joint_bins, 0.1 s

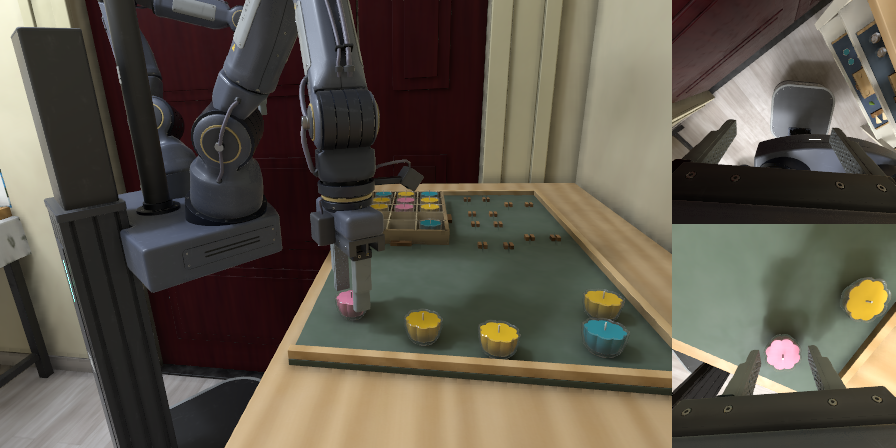R joints 41 17 -60 117 30 37 -101, 47 -541 895, 0 0 -100, -30 -95 0, 55. L joints -32 -2 -7 117 -19 75 32, 307 162 1097, 0 0 -100, 0 -100 0, 110. Torso joints 535. Base. Camera -286 -938 1166, 59 74 -32, 77 -63 -5

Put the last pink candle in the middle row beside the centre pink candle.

128 128 128 128 128 128 128 77 128 128 128 128 128 128 128 255 128 128 128 128
